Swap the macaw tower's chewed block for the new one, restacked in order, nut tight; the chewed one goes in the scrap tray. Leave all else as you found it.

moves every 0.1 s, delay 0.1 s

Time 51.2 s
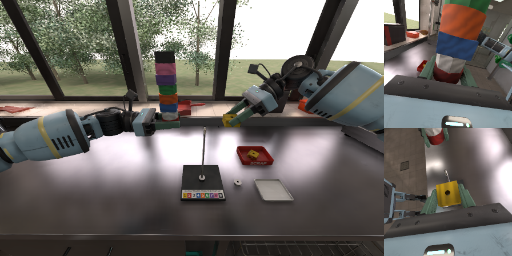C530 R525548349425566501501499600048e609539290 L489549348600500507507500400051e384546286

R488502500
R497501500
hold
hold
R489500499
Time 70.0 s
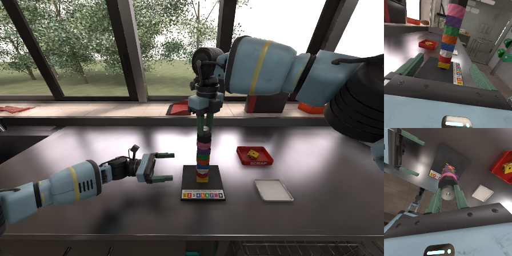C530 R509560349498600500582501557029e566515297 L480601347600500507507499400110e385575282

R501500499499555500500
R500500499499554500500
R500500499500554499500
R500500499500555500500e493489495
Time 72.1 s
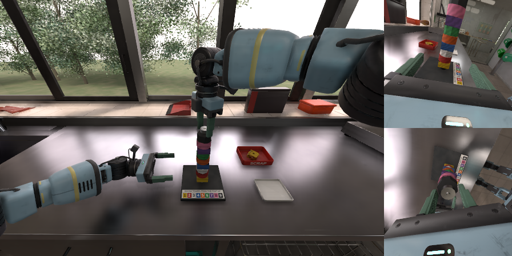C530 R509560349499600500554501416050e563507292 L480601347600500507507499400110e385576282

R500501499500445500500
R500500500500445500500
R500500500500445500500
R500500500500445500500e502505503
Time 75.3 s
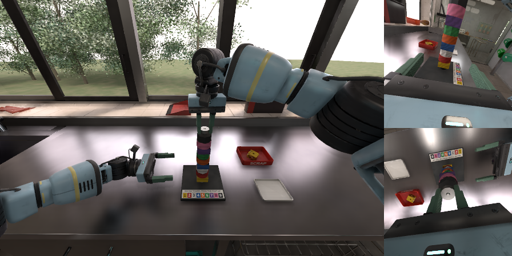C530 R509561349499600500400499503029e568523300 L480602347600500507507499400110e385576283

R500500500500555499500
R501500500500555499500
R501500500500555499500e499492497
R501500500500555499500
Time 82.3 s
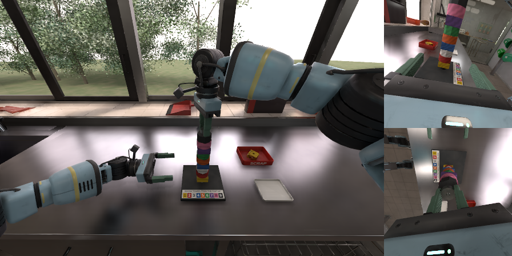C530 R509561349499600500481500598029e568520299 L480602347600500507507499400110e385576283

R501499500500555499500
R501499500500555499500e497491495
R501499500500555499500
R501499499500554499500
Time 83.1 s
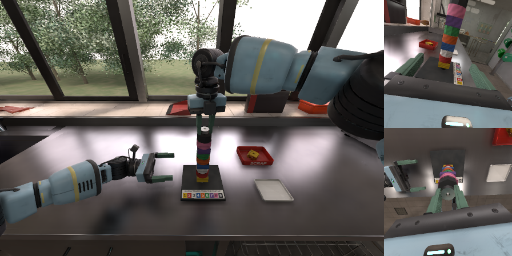C530 R509561349499600501600501509029e566513296 L480601347600500507507499400110e385575282

R500499499499555500500
R500499499500554500500
R500499500500554500500
R500499500500555500500
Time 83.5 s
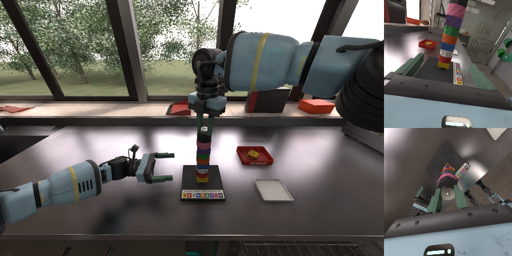C530 R509561349499600501574501432029e564509293 L480601347600500507507499400110e385575282

R499499500500555500500
R499499500500551500500
R499499500500532500500
R499499500500511500512
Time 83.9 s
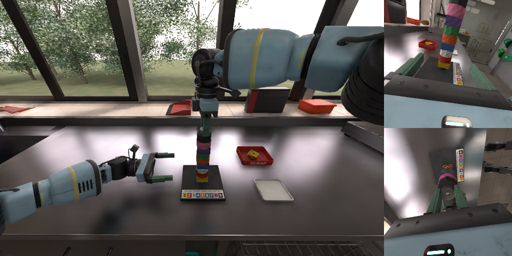C530 R509561349499600501496501400029e562505291 L480601347600500507507499400110e385575282

hold
hold
hold
hold
hold
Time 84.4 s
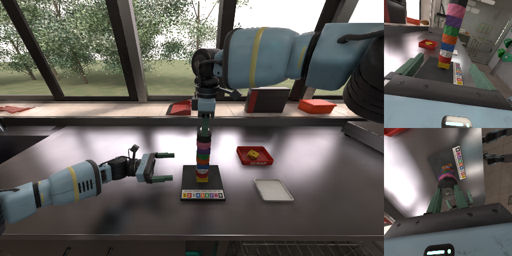C530 R509561348499600501491501400029e562505291 L480601347600500507507499400110e385575282

R500500500
hold
hold
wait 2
R500500500499477500509e500501500
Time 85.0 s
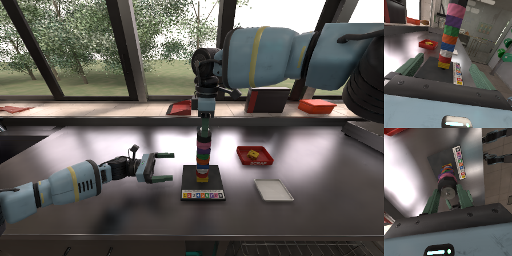C530 R509561349499600501492501400041e562505291 L480601347600500507507499400110e385575282

R500500500499454500500
R500500500500446500500
R501500500500445500500
R500500500500445500500
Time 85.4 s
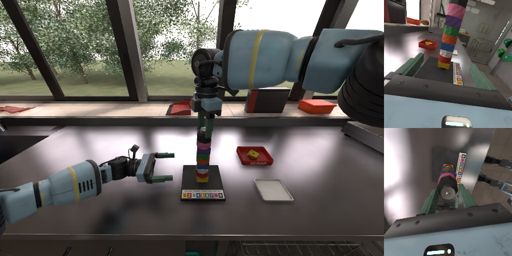C530 R509561349499600500545500411050e563507293 L480601347600500507507499400110e385575282

R500500500500446500500
R500500500500445500500
R500500500500445500500
R500501500500446500500
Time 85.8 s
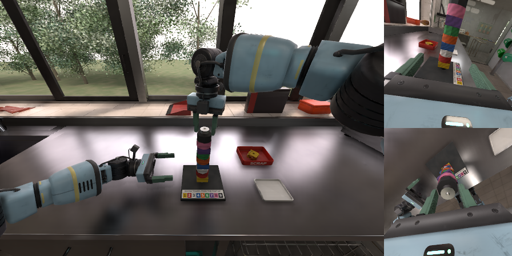C530 R509561349499600500597501474050e565512295 L480601347600500507507499400110e385575282

R500500500500446500500e503505502
R500500500500445501500
R500500500500445500500
R500501500500445500500
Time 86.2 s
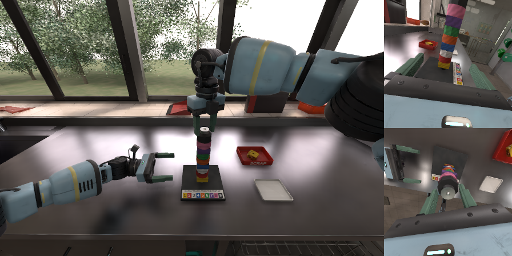C530 R509561349499600500578501562050e567516297 L480602347600500507507499400110e385576283

R500500500499445500500
R500500500499446500500
R500500500500445500500
R500500500500445500500e502503501
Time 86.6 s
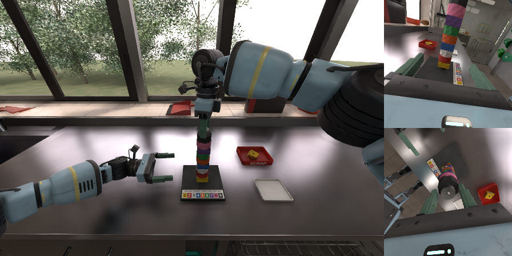C530 R509561349499600500517501599050e567519299 L480602347600500507507499400110e385576283

R500500500500446500500
R500500500500446500500
R500500500500445500500
R500500500500445500500
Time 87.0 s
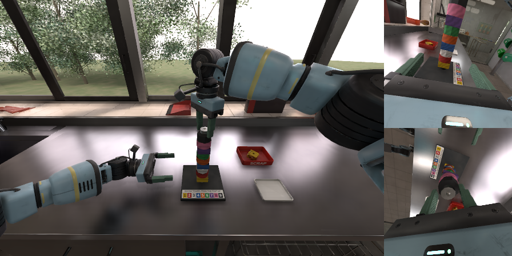C530 R509561349499600500430499572050e568521300 L480601347600500507507499400110e385575283

R500500499499445500500
R500500500499445500500
R500500500500445500500
R499500500500446500500e499502501
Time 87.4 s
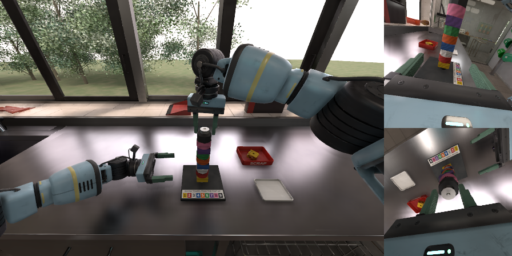C530 R509561349499600500400499496050e568524301 L480601347600500507507499400110e385575283

R500500500500450500460
R500500500500468500460
R500500500500489500460
R500500500500499500468
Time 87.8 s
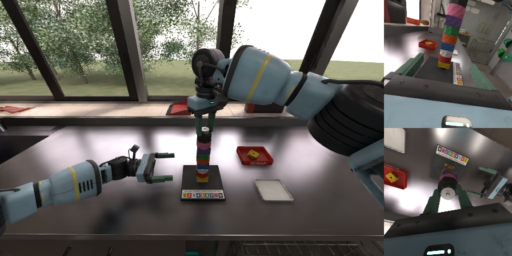C530 R509561349499600500419499441030e568525301 L480601347600500507507499400110e385575283

R500500500500504500500
R500500500500523500500
R500500500500543500500
R500500500500552500500
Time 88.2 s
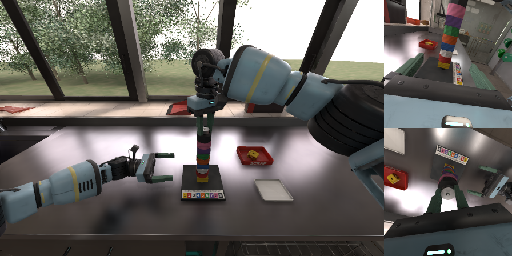C530 R509561349499600500408499462030e568524301 L480601347600500507507499400110e385575282

R500500500500553500500e499493498
R500500500500554500500
R500500500500554500500
R500500500500553500500
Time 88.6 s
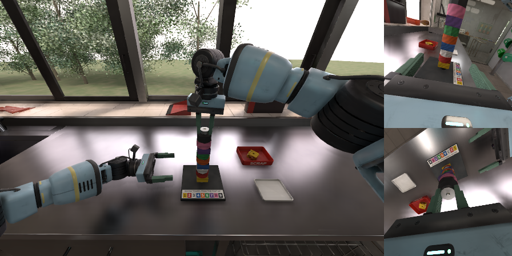C530 R509561349499600500405499531030e568522300 L480601347600500507507499400110e385575283

R500500500500553500500
R501500500500554500500e499492498
R501500500500554499500
R501500500500554499500
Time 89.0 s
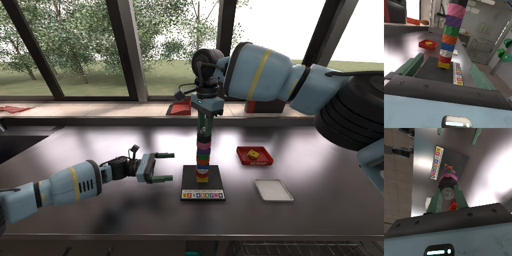C530 R509561349499600500467500595029e567519299 L480602347600500507507499400110e385576283

R501500500500553499500
R501500500500553499500
R501500500500554499500
R501500500500554499500e498491495
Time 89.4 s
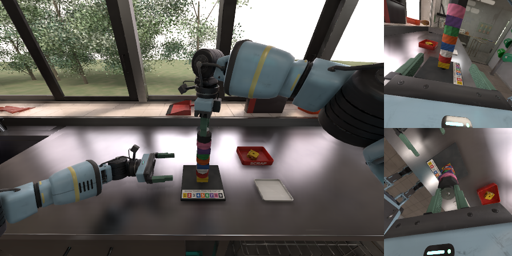C530 R509561349499600500537500593029e567518298 L480601347600500507507499400110e385575283

R501500500500554499500
R501500500500554499500
R500500500500554499500
R500500500500554499500
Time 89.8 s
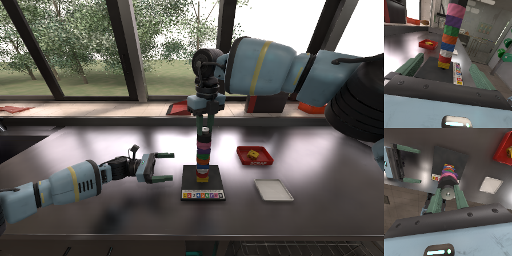C530 R509561349499600500596501527029e566514296 L480601347600500507507499400110e385575282

R500500500500550499500e495491495
R500500500500532500500
R500500500500513500500
R500500500500505500500
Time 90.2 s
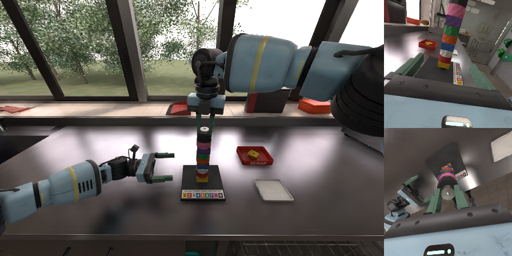C530 R509561349499600500596501473030e565511295 L480601347600500507507499400110e385575282

hold
hold
R500500500500502500522
hold
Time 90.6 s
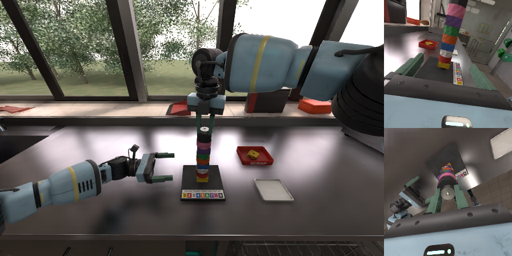C530 R509561348499600500596501471030e565511295 L480601347600500507507499400110e385575282

hold
hold
R500498500
R500489500
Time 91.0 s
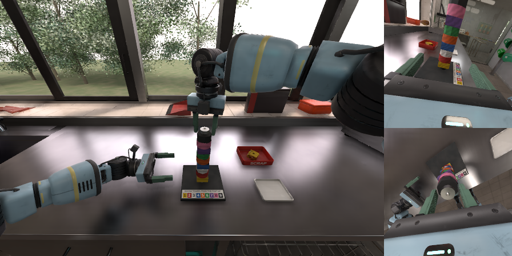C530 R509561348499600500595501469052e565511295 L480601347600500507507499400110e385575282

R501478499500500500540
R507468496500500500540
R516465491500500500540
R530476484500500500540
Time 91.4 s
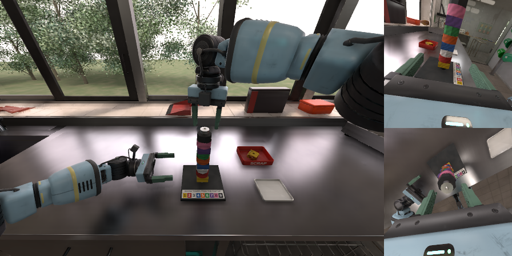C530 R511552348499600500595501469070e565508293 L480601347600500507507499400110e385575282

R541490478
R545496476
R541497478
R531498482e532495484
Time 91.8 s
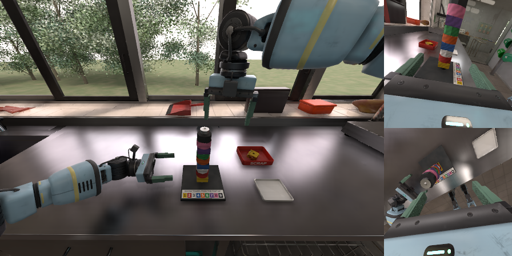C530 R526545339499600501595501469110e582503286 L480601347600500507507499400110e385575282

R521499488
R511500494
hold
R500500500
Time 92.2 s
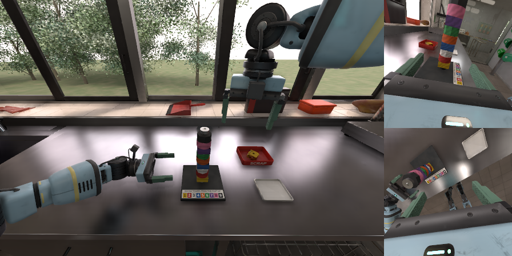C530 R537545334499600501595501469110e593502281 L480601347600500507507499400110e385575283

hold
hold
hold
hold
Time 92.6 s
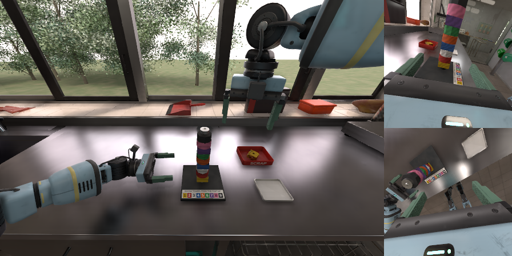C530 R537545334499600500595501469110e593502281 L480601347600500507507499400110e385575282

hold
hold
hold
hold
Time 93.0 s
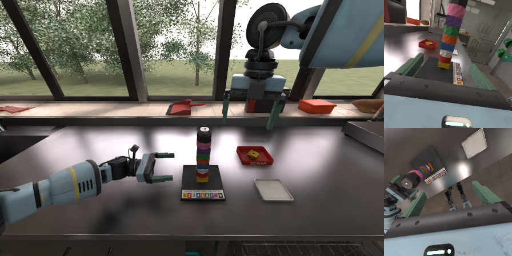C530 R537545334499600500595501469110e593502281 L480601347600500507507499400110e385575282

hold
hold
hold
hold
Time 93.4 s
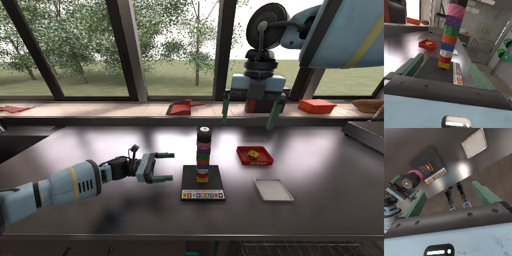C530 R537545334499600500595501469110e593502281 L480601347600500507507499400110e385575282

done
